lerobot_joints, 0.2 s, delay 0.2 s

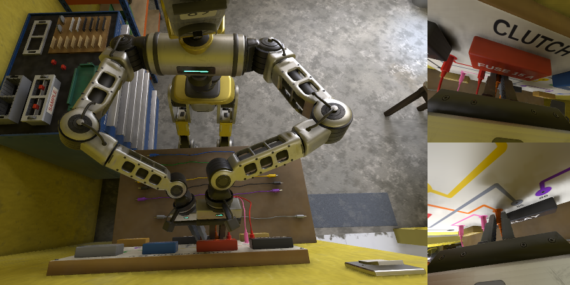R joints 101 14 -122 89 -139 36 -61, 593 24 198, 69 34 -64, 6 -90 -42, 12. L joints 106 26 -103 96 -121 68 -95, 591 74 318, 71 -2 -70, 6 -99 9, 12. Torso joints 449. Base. Camera 551 64 952, -36 -1 -93, -2 100 0
{"right_j1.pos": 100.9, "right_j2.pos": 13.9, "right_j3.pos": -122.4, "right_j4.pos": 89.1, "right_j5.pos": -138.7, "right_j6.pos": 36.2, "right_j7.pos": -60.5, "right_grip.pos": 11, "left_j1.pos": 106.2, "left_j2.pos": 26.0, "left_j3.pos": -103.0, "left_j4.pos": 96.4, "left_j5.pos": -121.0, "left_j6.pos": 68.2, "left_j7.pos": -94.5, "left_grip.pos": 11, "t1.pos": 449.4, "forward.pos": 0.0, "left.pos": 0.0, "turn_left.pos": 0.0}

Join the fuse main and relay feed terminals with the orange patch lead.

{"right_j1.pos": 100.8, "right_j2.pos": 14.3, "right_j3.pos": -122.2, "right_j4.pos": 90.0, "right_j5.pos": -139.5, "right_j6.pos": 36.8, "right_j7.pos": -59.9, "right_grip.pos": 20, "left_j1.pos": 106.3, "left_j2.pos": 26.3, "left_j3.pos": -103.0, "left_j4.pos": 97.1, "left_j5.pos": -121.1, "left_j6.pos": 68.4, "left_j7.pos": -94.2, "left_grip.pos": 20, "t1.pos": 449.4, "forward.pos": 0.0, "left.pos": 0.0, "turn_left.pos": 0.0}
